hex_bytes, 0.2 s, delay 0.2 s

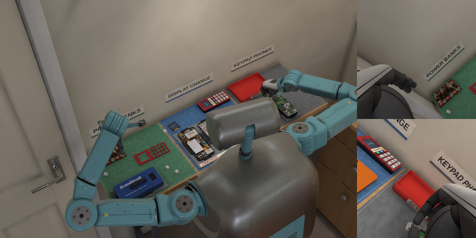R 335 1495 1446, -4 100 1, -52 -3 85, 0, tips 17 35 107, 19 55 108, 7 45 62. L -272 1228 1014, 0 100 0, 53 0 -85, 96, tips 15 12 123, 21 -106 124, 4 -106 125. Base. Camera 1551, -3 74 67, 100 4 0

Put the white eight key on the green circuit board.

7036DF8367FA802828FEB800800800800800800800800800800800800800800800000800800800800800800800800800800800800
